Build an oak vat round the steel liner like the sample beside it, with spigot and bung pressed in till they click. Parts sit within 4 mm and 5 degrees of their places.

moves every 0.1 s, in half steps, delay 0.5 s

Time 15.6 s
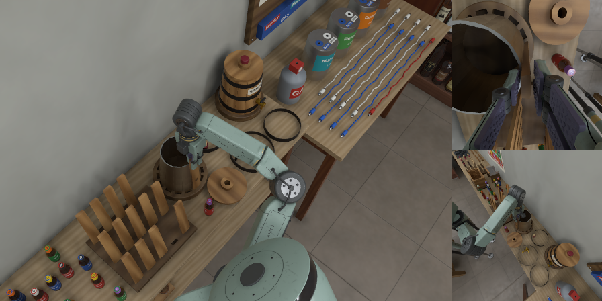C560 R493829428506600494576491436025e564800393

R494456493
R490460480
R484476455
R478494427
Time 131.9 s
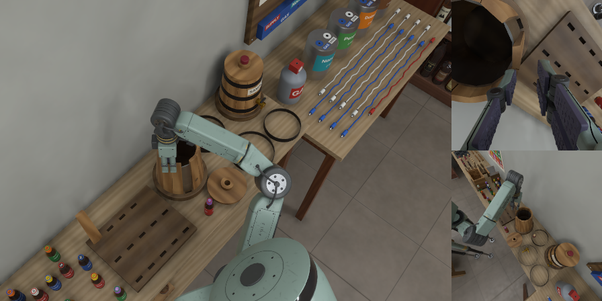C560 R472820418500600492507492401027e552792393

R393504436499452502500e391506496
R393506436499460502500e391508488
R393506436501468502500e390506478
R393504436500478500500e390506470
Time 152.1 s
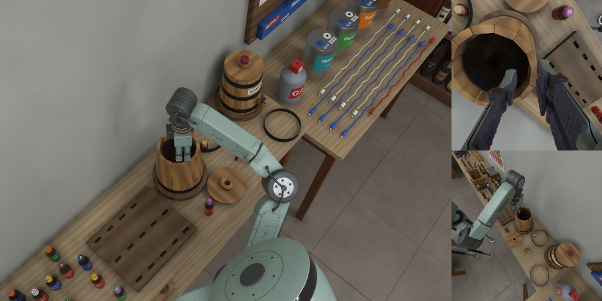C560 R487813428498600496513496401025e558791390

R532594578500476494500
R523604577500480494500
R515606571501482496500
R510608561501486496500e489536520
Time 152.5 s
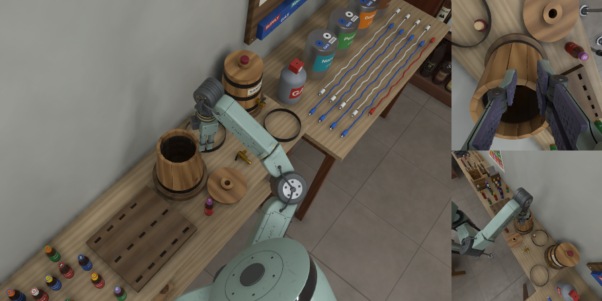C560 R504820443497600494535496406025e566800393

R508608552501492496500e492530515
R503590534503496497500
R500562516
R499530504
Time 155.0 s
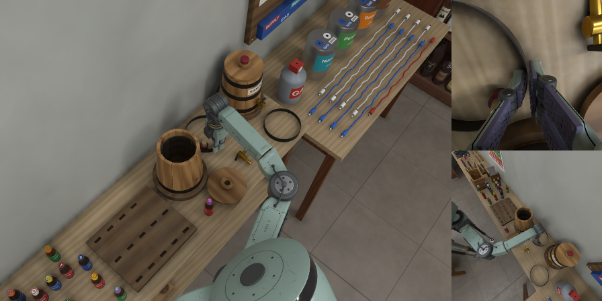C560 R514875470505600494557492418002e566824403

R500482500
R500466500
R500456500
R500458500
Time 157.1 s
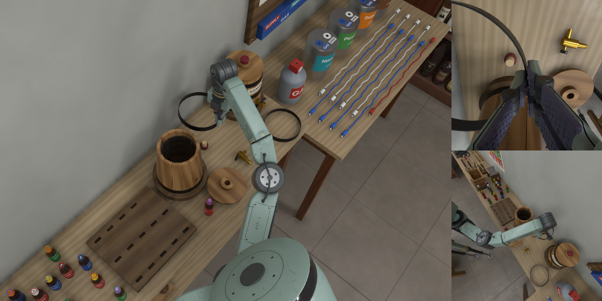C560 R515833475498600493588498452001e550807403

R475476484508436500500e506486490
R471486479506438500500
R465492472506436498500
R460496467507436496500
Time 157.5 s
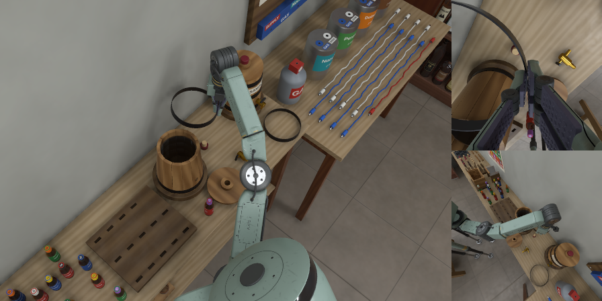C560 R512820476495600498600505497001e540799401

R456500460507436494500
R446508453504438493500
R440514448504442491500
R446514453502458493500
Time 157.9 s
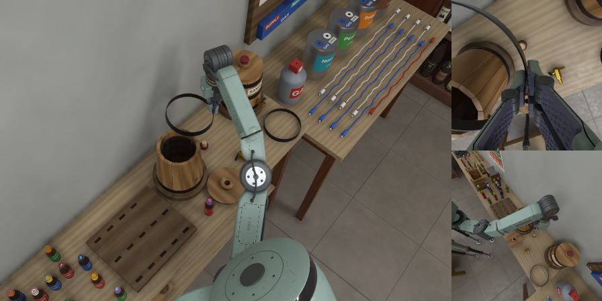C560 R507815473495600501591504542001e541796399

R461512463500476494500
R480506480499490498500
R492502494
hold
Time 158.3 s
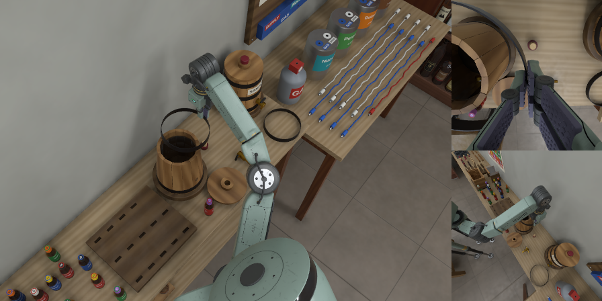C560 R498815465499600505562497578001e546795397

hold
R499506496
R496512493498500499500
R496514493
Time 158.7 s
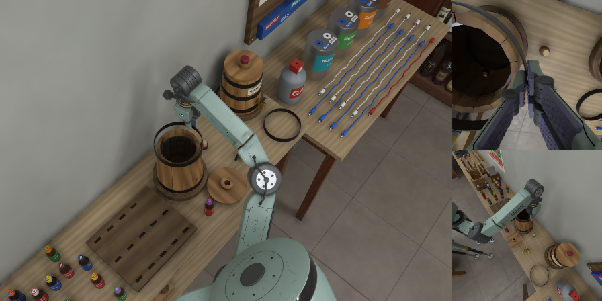C560 R489818457503600507543492590001e547794396

R497514495
R498510492
R495504489
R494500487
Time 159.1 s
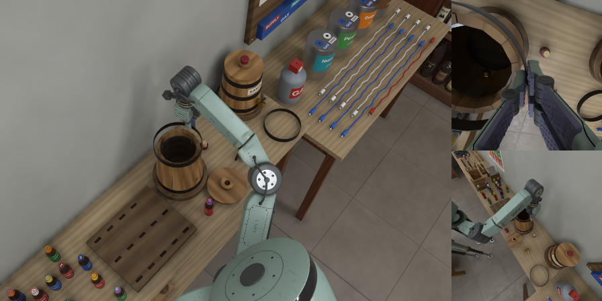C560 R489818457502600507543493590001e547795396

R491500484500500500522
R490500480
R489500476496498501500
R494502485
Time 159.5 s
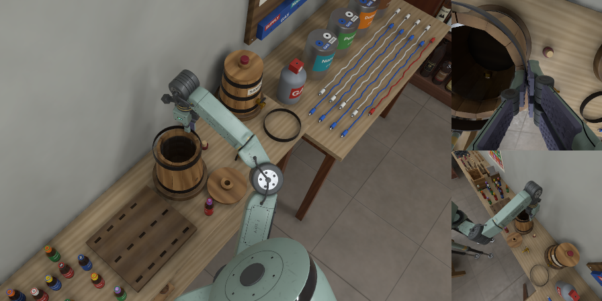C560 R488821456503600506543493590001e548796397

hold
hold
hold
hold
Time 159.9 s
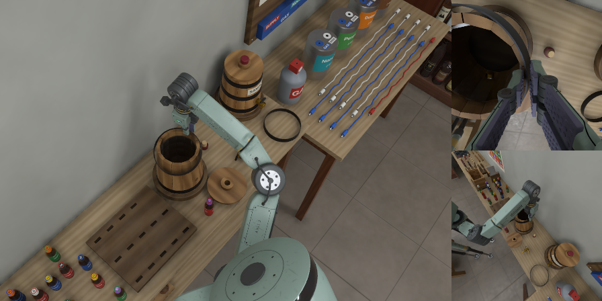C560 R487821454503600508544491590012e550795396

R500510500496498501500
R501518502494498502500
R501532502494498502500
R500540500
R499550498
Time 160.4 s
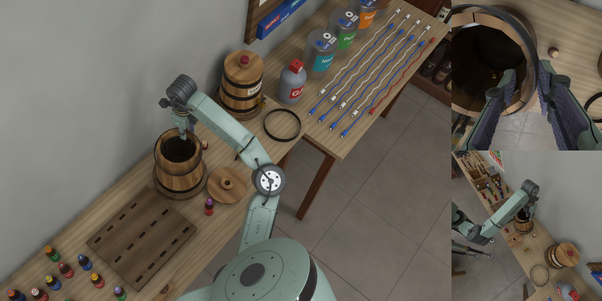C560 R486821452503600507543493590028e550795396

R498552499
R500554500
R498554499
R498554499
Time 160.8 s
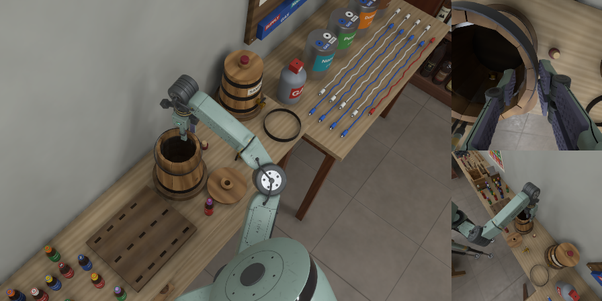C560 R487826453502600505543495590029e551798397

R498552499
R499546498
R499534498
R501518504
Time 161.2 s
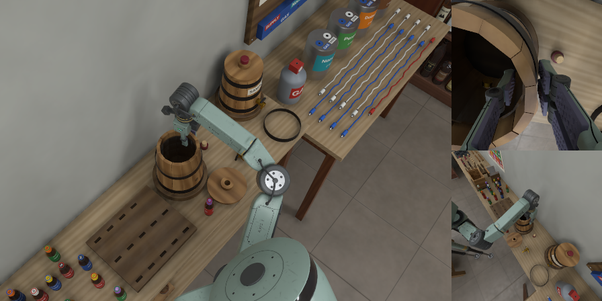C560 R488835454502600505543495590029e554801398

R502506508
R502500508
hold
R501500502
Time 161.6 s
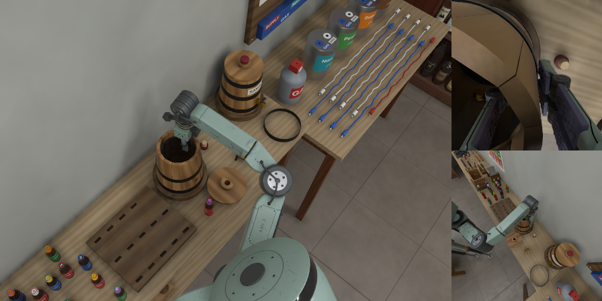C560 R488845454502600505542495590028e557805399

hold
hold
hold
R499480498
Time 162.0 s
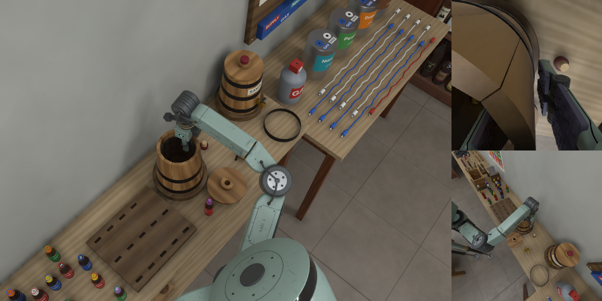C560 R488846455502600504542496591028e557807400

R499460496
R498440494
R498430494
R497426495
R497426495
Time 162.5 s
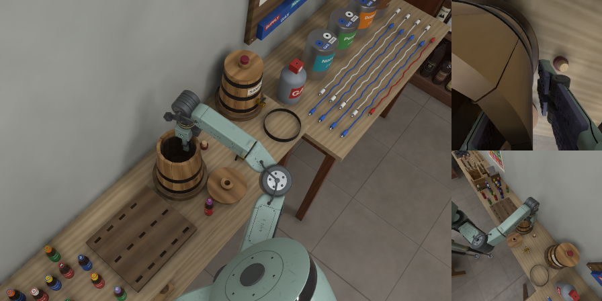C560 R488846456502600504542496591028e557807400

R498428494
R501428496
R512434499
R530452504502506501500
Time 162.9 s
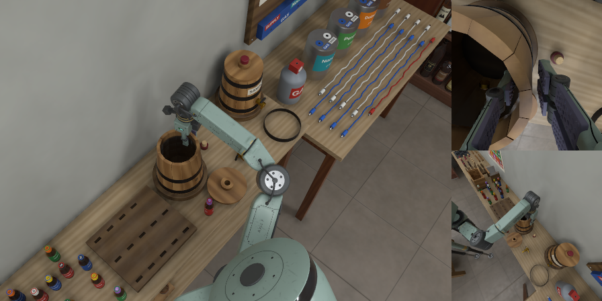C560 R488833455502600504542496591028e554802399

R556484516502530501500
R581514524502558501497
R598538532501584504500
R606550533501598504500
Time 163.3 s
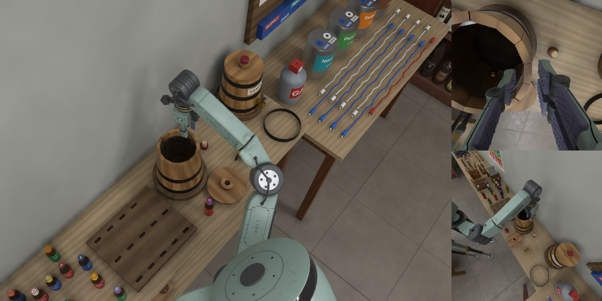C560 R488818454502600504542496591028e548795397

R613554536499608502500
R611554534498612501500
R606554533498612499500
R606554533498614499500
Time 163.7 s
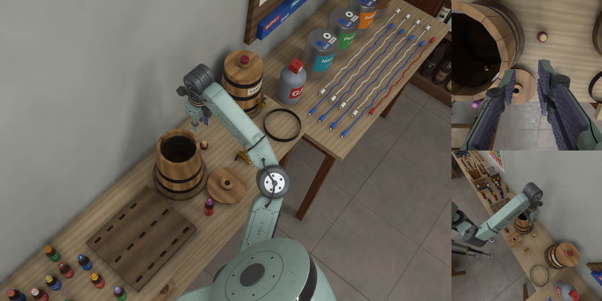C560 R500816457502600505565495575026e553793394

R604552534498612499500
R604552534496612499500
R604554534496612499500
R607556535497614497500
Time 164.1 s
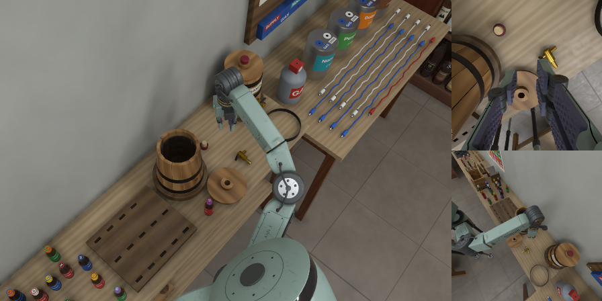C560 R523827464503600502600497508025e564796390

R606556533497608497500
R606560533497602497500
R600568531498590499500
R582572528499570498500
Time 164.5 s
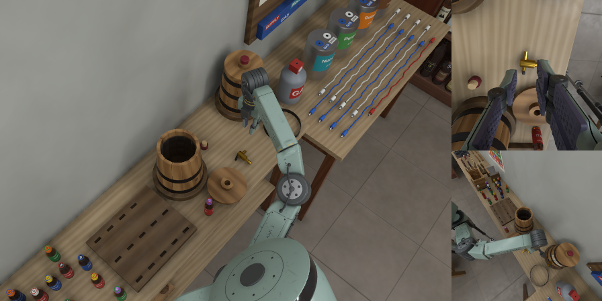C560 R545839471503600496574495433025e569800390

R555564518499540498500
R526552512
R507528504
hold
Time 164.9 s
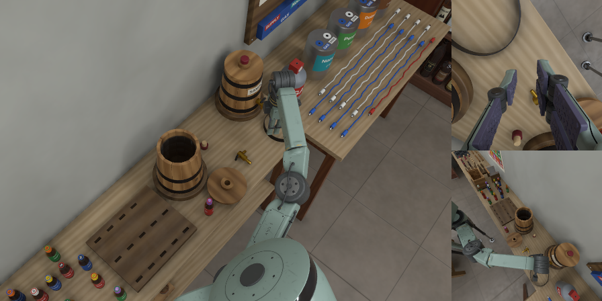C560 R568851478500600492508492401025e570807394

R500498500
hold
R499502502500500500492
R500512500
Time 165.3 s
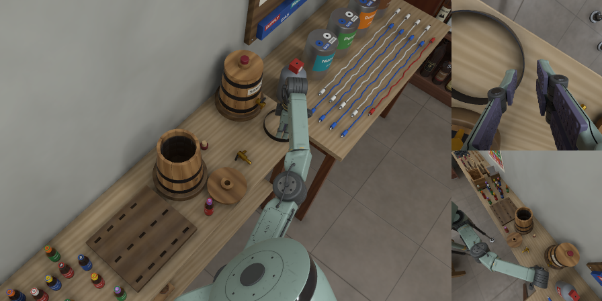C560 R577863481498600491482491402025e570816398

R500526500
R500538500
R500544500
R499540498
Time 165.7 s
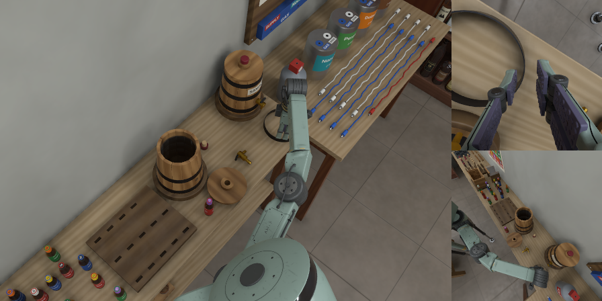C560 R578864481498600491483491402025e571816398

R499532498
R500518500502500499500
hold
hold
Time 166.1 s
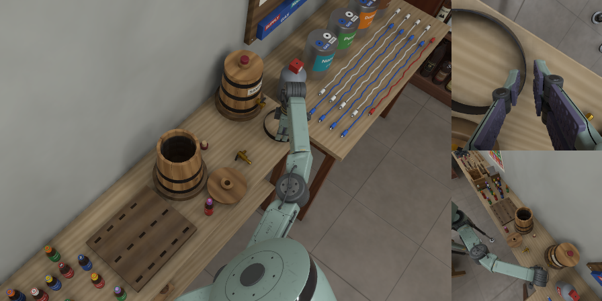C560 R578869481498600491483491402017e572818397

R500498500500500500483
hold
hold
hold
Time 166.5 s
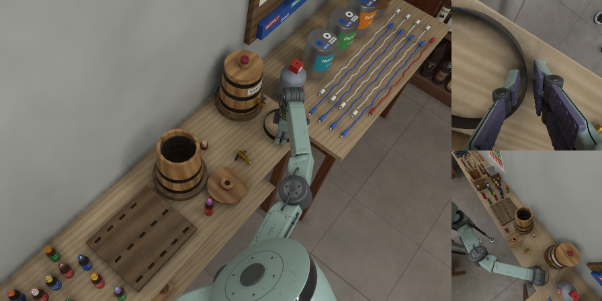C560 R578875481499600492483492402017e575820396

hold
hold
hold
hold
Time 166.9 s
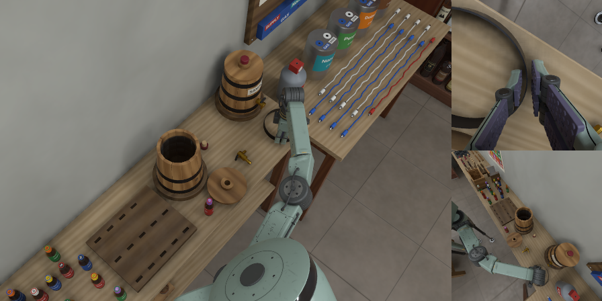C560 R578875481499600492483492402004e575820396

R500496500
R500482500
R500466500
R498456501
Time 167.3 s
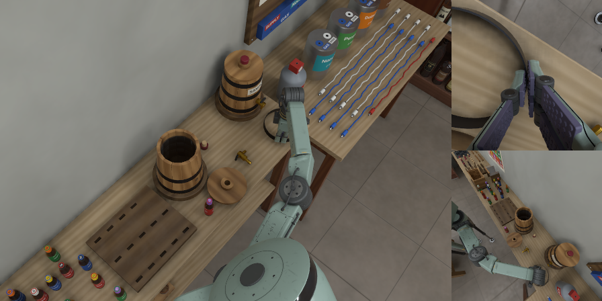C560 R578875481499600492483492402002e575820396

R498458501
R500474500
hold
hold
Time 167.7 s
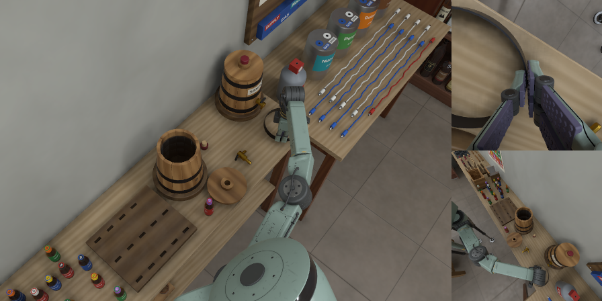C560 R578872481499600492483492402001e574819396

hold
R499478496
R499452490500494500500
R497422468498480501500
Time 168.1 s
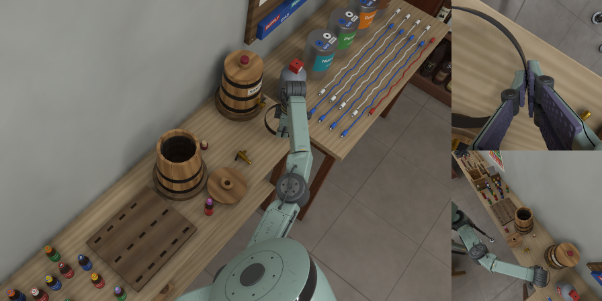C560 R578866481499600492483492402001e572817397

R494410446496464499500
R485408429494452502500
R476420426493446504500
R467438440495442505500
R459448457497438505500
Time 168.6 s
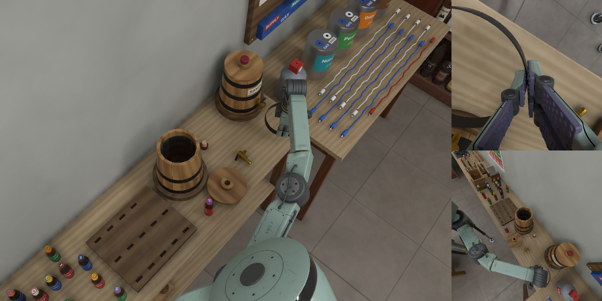C560 R577862480499600492484491402001e572815396

R453458473498436507500
R452462484500434506500
R451466488500436506500
R448466491502436506500
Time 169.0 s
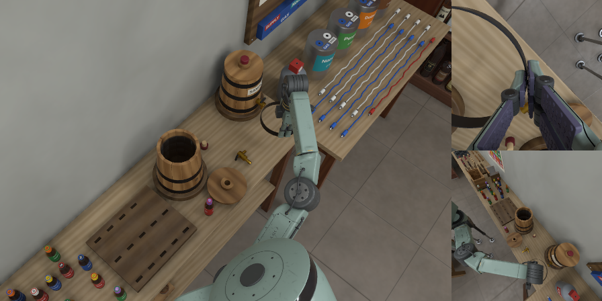C560 R575844468501599488515488402001e577804387

R447468494504436507500
R447470496504434507500
R449472495503436505500
R445472496503436505500
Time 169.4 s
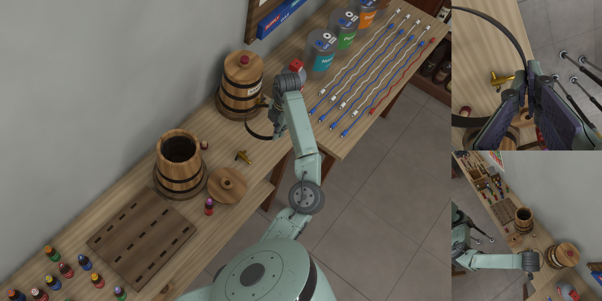C560 R566835461503599488557488419001e578798383

R443472495503436505500
R441474495504436507500
R439474496504436507500
R437476496503438505500
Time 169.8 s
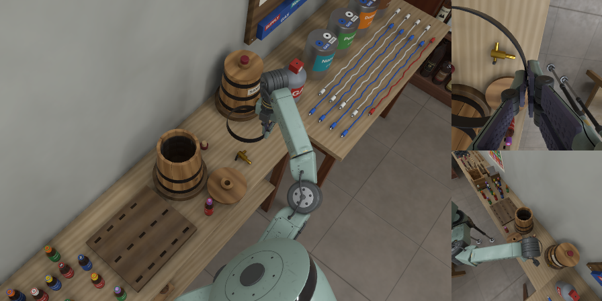C560 R555829460504600491588493453001e576796383

R433476497503436503500
R427478497505434503500
R420482497505436503500
R410486495505436503500
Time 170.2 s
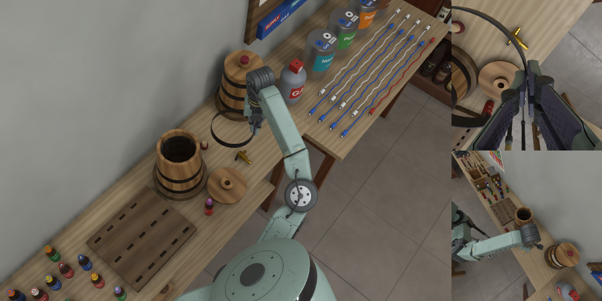C560 R543823459503600495600496498001e573795384

R399492496504438501500
R389498495506440498500
R380502493505446497500
R384506494505458497500
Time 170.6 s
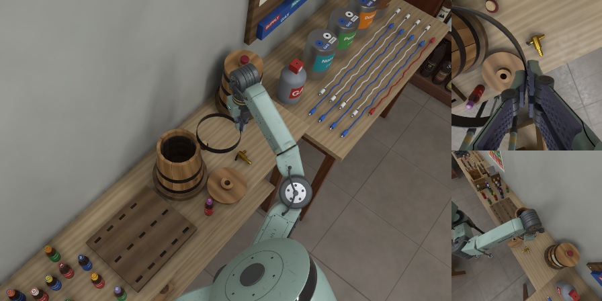C560 R530818458502600499591498542001e568795387

R408506496503472497500
R439506498501484498500
R470502498
hold
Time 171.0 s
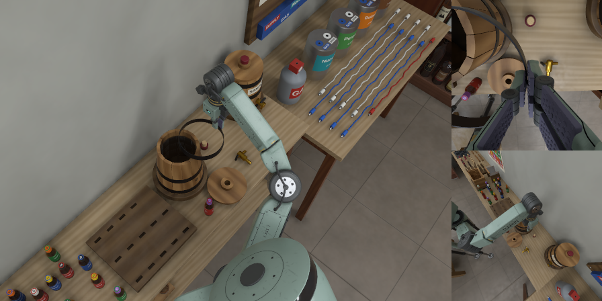C560 R509816457502600504562496578001e559795392

R500500500501500502500
hold
hold
R502504499
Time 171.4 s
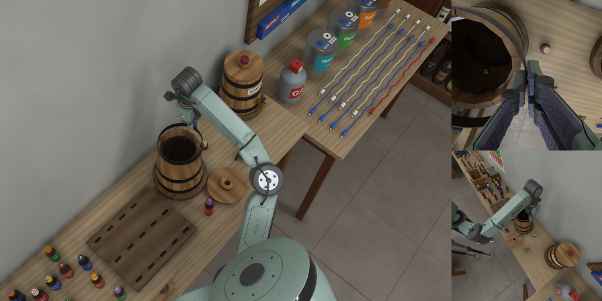C560 R490818456504600507543492590001e547795396

R502510499
R502516499498500501500
R499514498
R498510494
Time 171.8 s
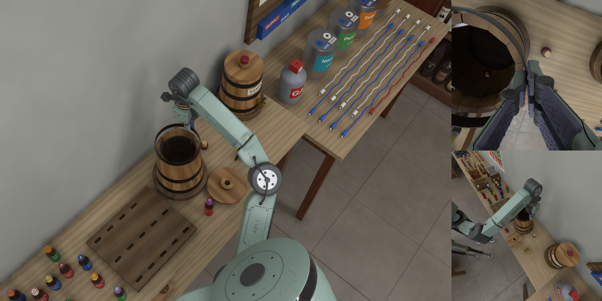C560 R488818456503600507542492590001e547795397

R495506491
R494502487
R491500484500500500522
R490500480
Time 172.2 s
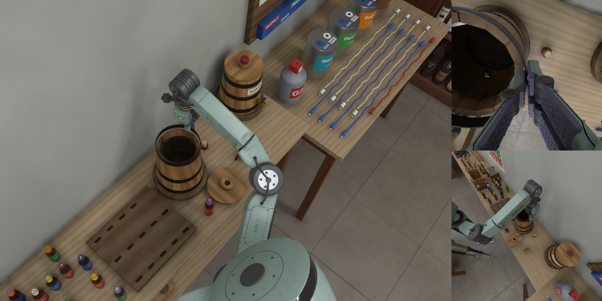C560 R488820456503600507542492590001e549796397

R490500478
R492502486
R496502493
hold
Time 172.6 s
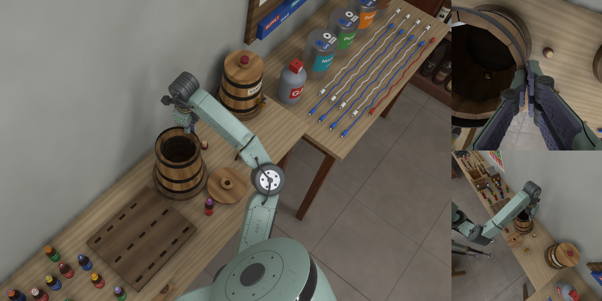C560 R488821455503600508543492590001e550796397

hold
hold
hold
R500508500494500502500
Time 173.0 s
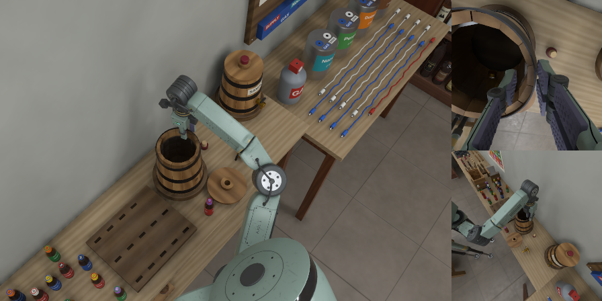C560 R487821452503600508542491590028e550796396

R501516502492500502500
R501526502
R498532501
R499532498498500501500
R500528500
R501516504
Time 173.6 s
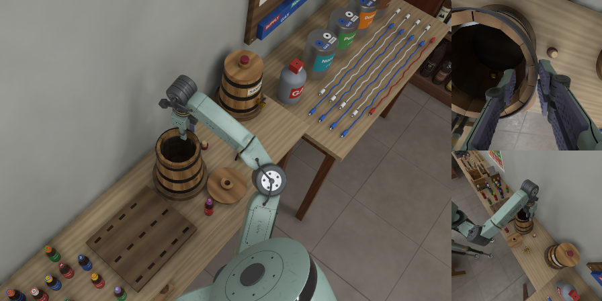C560 R487821452503600507542492590028e550796396

R503506510
hold
R503500505
hold
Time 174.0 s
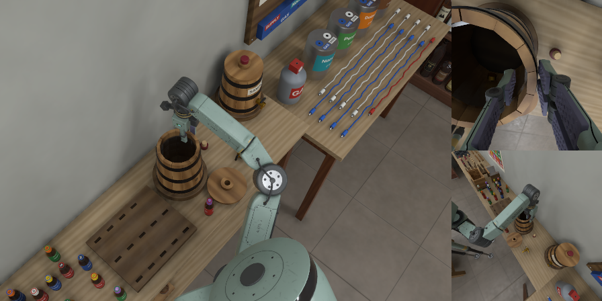C560 R487827453503600505543495590028e552799398

hold
R499480498
R499460496
R500446494
